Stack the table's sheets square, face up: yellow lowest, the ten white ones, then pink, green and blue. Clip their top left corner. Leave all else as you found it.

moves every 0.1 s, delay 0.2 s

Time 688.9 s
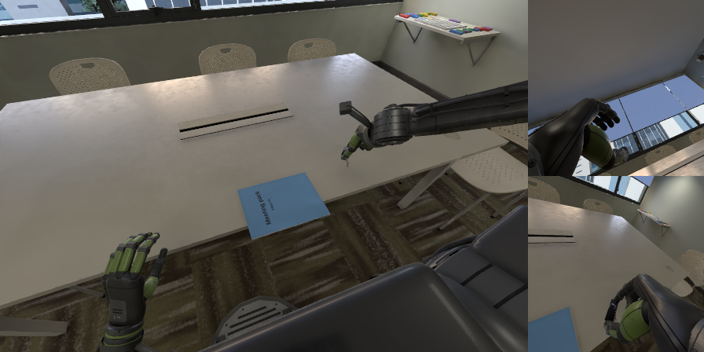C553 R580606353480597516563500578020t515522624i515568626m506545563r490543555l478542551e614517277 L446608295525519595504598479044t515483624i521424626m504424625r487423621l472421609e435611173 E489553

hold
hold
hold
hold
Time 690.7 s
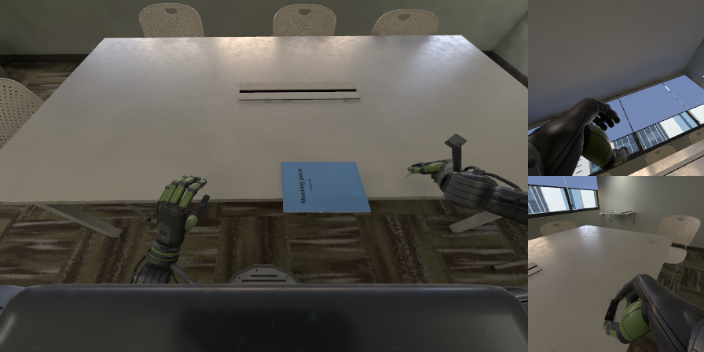C557 R619626335483575565597499526020t515522624i515568625m506545563r490543555l478542551e631553239 L460606305543519588500598479044t515483624i521424626m504424625r487423621l472421609e425609187 E500557

R497503482516506503500e491547456
R500502476516507502500t500514497i502488498e482555442
R500501473517507501500t500517496i502486497e470558439
R498502473517507502500t501519495i503483495e457559440
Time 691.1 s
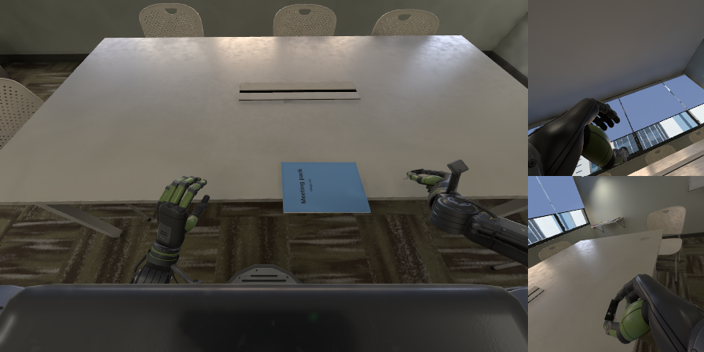C557 R619627329488556582599500514020t515522624i515568625m506545563r490543555l478542551e627572222 L460607305543519588500598479044t515483624i521424626m504424625r487423621l472421609e425609187 E500557

R497503475517506502500t502521494i503481494e444558444
R497503478516506502500t503525493i503478493e432557453
R498508483514504501500t502522494i502481494e423554465
R499512488512501500500t502520495i502483495e415551481
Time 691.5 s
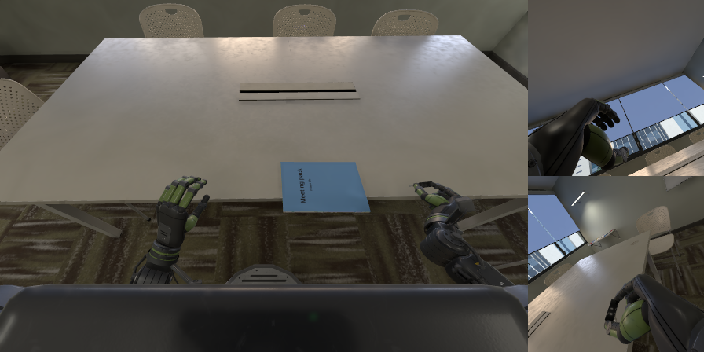C557 R620627318497533594600499504019t514522624i516567625m506545563r490543555l478542551e603597199 L460606305543519588500598479044t515483624i521424626m504424625r487423621l472421609e425609188 E500557

R499515490511500500500t503523494i503480494e407548497
R499517492509500500500t503521495i503482495e404542515
R501516494507500500500t502518496i502485496e400538540
R497517496505500501500t501513497i501490498e412526551
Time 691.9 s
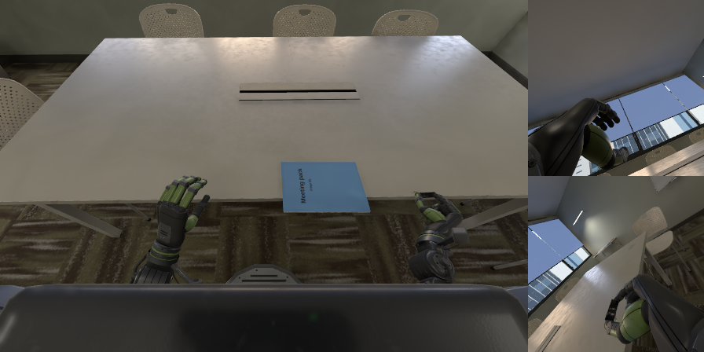C557 R621632312499516599600499501019t515522624i515567625m506545563r490543555l478542551e565617198 L460606306543519588500598479044t515483624i521424626m504424625r487423621l472421609e426609188 E500557

R493514498t501514497i501488497e451511533
Rt501512498i501490498e485502510
hold
Ri502489498
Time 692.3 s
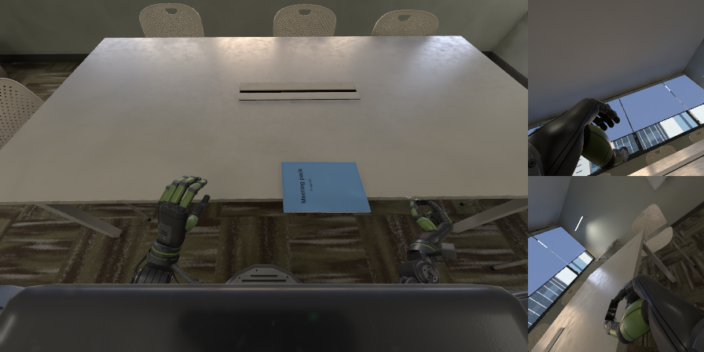C557 R620638310499511599600499501019t515522624i515568625m506545563r490543555l478542551e542624211 L460607305543519588500598479044t515483624i521424626m504424625r487423621l472421609e426609187 E500557

hold
hold
hold
R501500501
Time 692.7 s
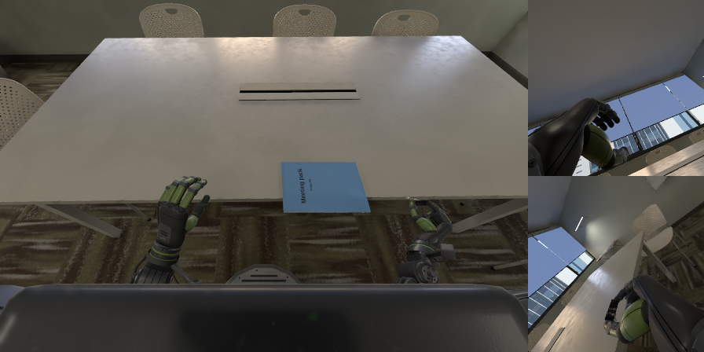C557 R620638310499510599600500501020t515522624i515568626m506545563r490543555l478542551e542624212 L460607305543519588500598479044t515483624i521424626m504424625r487423621l472421609e426609188 E500557

hold
hold
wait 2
Re509498491
Re514497487
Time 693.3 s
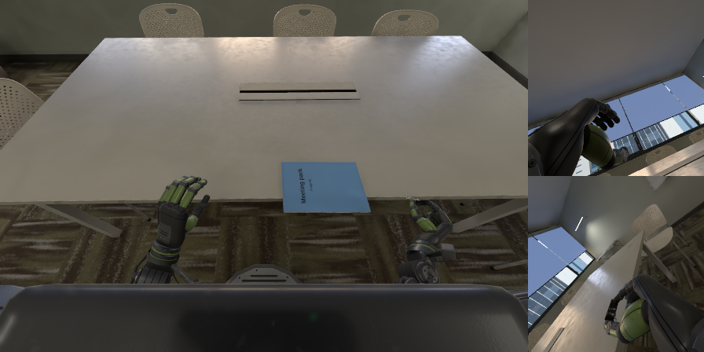C557 R620638310499511599600500501020t515522624i515568626m506545563r490543555l478542551e542624212 L460607305543519588500598479044t515483624i521424626m504424625r487423621l472421609e426609188 E500557

hold
Re507498493
hold
Re506498495
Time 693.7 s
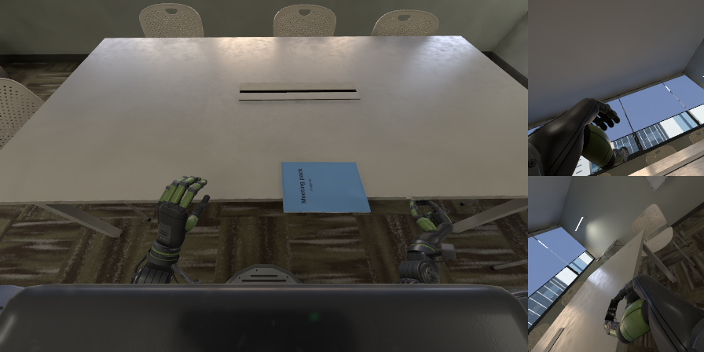C557 R620638310499510599600500501020t515522624i515568626m506545563r490543555l478542551e547623208 L460607305543519588500598479044t515483624i521424626m504424625r487423621l472421609e426609188 E500557

hold
hold
Re504499496
hold
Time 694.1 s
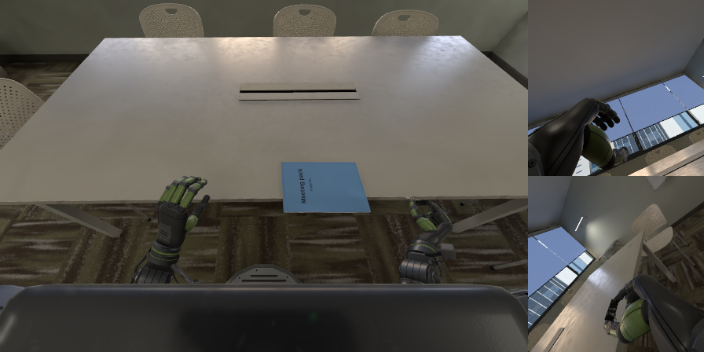C557 R620638310499511599600500501020t515522624i515568626m506545563r490543555l478542551e548623207 L460607305543519588500598479044t515483624i521424626m504424625r487423621l472421609e426609188 E500557

hold
hold
Re504499497
hold
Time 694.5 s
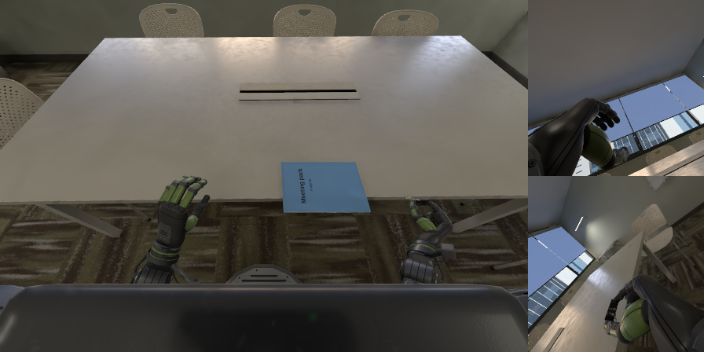C557 R620638310499511599600500501020t515522624i515568626m506545563r490543555l478542551e549623206 L460607305543519588500598479044t515483624i521424626m504424625r487423621l472421609e426609188 E500557

hold
Re503499497
hold
hold
